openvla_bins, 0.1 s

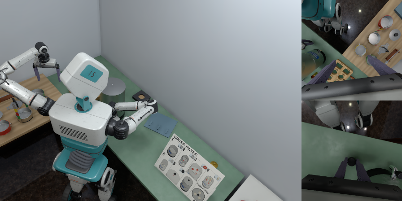R -308 223 1912, -11 69 72, -73 -55 41, 32. L -708 -149 1676, -11 69 72, -99 -4 -12, 128. Base. Camera 1586, 11 -69 -72

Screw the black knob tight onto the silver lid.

129 121 121 128 128 128 48 128 128 128 128 128 128 255 128 128 128
